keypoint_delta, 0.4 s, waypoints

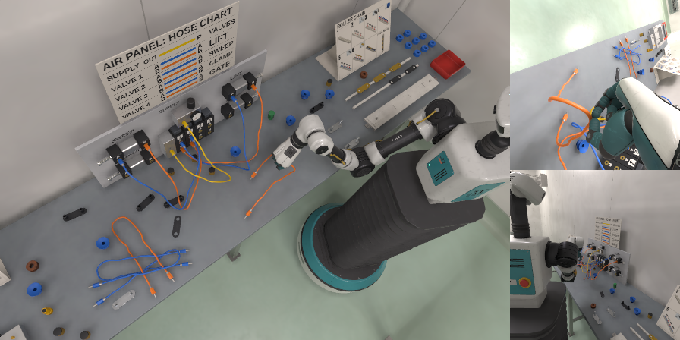R 235 1194 615, -16 92 35, -52 23 -83, 0, tips 17 37 107, 19 51 108, 7 45 63, -10 43 56, -22 42 51. Base. Camera 2301, 10 90 43, 99 -11 0

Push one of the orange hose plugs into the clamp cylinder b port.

R547548528495490519492494512t502514492i503487490m500500500r500500500l500500500 B500500500
